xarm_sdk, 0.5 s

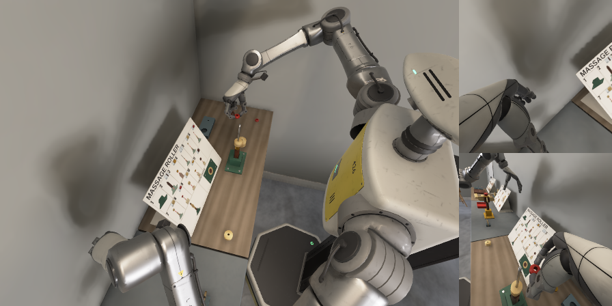R 535 -242 299, -28 23 -93, 63 78 0, 9, tips 17 33 122, 18 68 123, 7 48 70, -11 46 62. L 583 398 340, 0 0 -100, -100 0 0, 104, tips 9 10 133, 25 -112 135, 7 -113 135, -11 -113 131. Base. Camera 302 433 982, 21 -56 -80, -91 -40 4
right.set_servo_cartesian([534.7, -241.6, 298.7, -179.8, -21.2, 140.8])
right.set_gripper_position(72)
right.move_thumb(16.8, 32.8, 121.7)
right.move_index(18.4, 67.8, 123.4)
right.move_middle(7.1, 47.8, 69.9)
right.move_ring(-10.7, 45.7, 62.0)
left.set_servo_cartesian([582.7, 397.9, 339.8, 179.9, -0.1, -90.0])
left.set_gripper_position(850)
left.move_thumb(8.8, 9.9, 133.1)
left.move_index(24.9, -112.5, 134.8)
left.move_middle(6.5, -112.6, 135.3)
left.move_ring(-11.3, -113.2, 131.3)
base.move(0.0, 0.0, 0.0)

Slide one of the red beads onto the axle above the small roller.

right.set_servo_cartesian([535.4, -239.6, 298.2, -180.1, -21.2, 140.6])
right.set_gripper_position(0)
right.move_thumb(16.8, 35.7, 121.8)
right.move_index(18.4, 64.8, 122.4)
right.move_middle(7.1, 47.8, 73.3)
right.move_ring(-10.7, 44.7, 64.0)
left.set_servo_cartesian([582.0, 397.7, 340.2, 179.9, 0.0, -90.0])
base.move(-0.1, 0.1, 0.0)
